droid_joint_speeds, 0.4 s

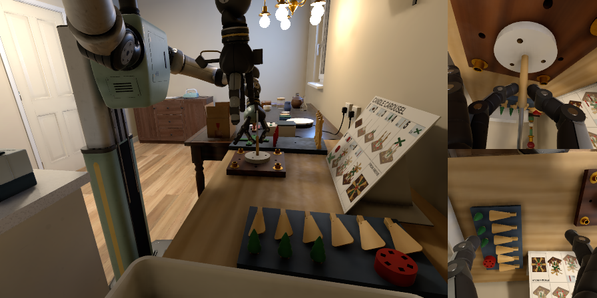R joints 152 60 -138 129 -78 26 69, 407 -327 285, 2 2 -100, 16 99 2, 118, tips 0 -69 145, 23 103 129, 0 67 147, -23 103 129. L joints 66 40 -75 108 -62 -3 -25, 487 15 110, 3 -58 -82, 100 7 -2, 9, tips 0 15 145, 23 -87 141, 0 -12 147, -23 -87 141. Torso joints 745. Base. Camera 389 -868 371, -4 95 -32, 100 3 -5

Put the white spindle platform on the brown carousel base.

[-0.16, 0.39, -0.07, 0.03, -0.14, -0.58, 0.69, 0.28, 0.000, 0.020, -0.001, 0.000, 0.000, 0.000, 0.000, -0.033, -0.002, 0.000, 0.000, 0.000, 0.00, 0.02, 0.01, 0.01, -0.01, 0.01, 0.00, 0.86, 0.000, 0.014, 0.001, 0.000, -0.003, -0.004, 0.000, -0.016, 0.001, 0.000, -0.003, -0.003, 0.002, 0.000, 0.000, 0.000]
